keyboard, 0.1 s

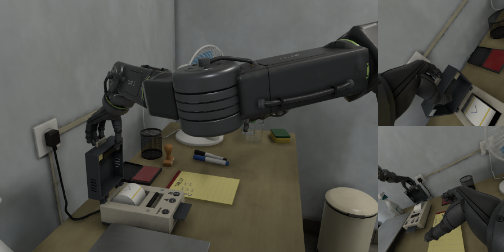R 127 322 899, -48 37 -80, -86 0 52, 81, tips 13 -10 103, 18 89 104, 4 89 105, -11 90 102, -23 88 86. L -203 308 735, 0 100 0, 81 0 -58, 47, tips 13 -13 105, 18 -73 106, 3 -74 105, -10 -72 102, -24 -74 92. Camera 508, 0 34 94, 100 0 0

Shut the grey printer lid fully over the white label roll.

L> d11 f5 s4 x28 thumb 1 -9 -3 index 0 5 -1 middle 0 3 -1
